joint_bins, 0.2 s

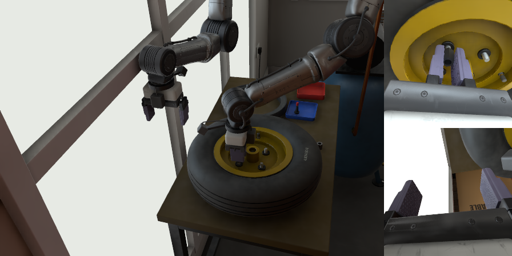R joints 6 1 13 101 -1 -106 -13, 420 -315 252, 0 0 -100, 0 100 0, 94. L joints 30 -11 -70 49 26 -71 152, 390 -119 121, 0 -1 -100, -100 -4 0, 16. Torso joints 657. Camera 1198 94 837, -74 -32 -59, -33 94 -10

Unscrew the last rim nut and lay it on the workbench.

128 128 128 128 128 128 128 255 128 128 128 129 128 128 128 0 128
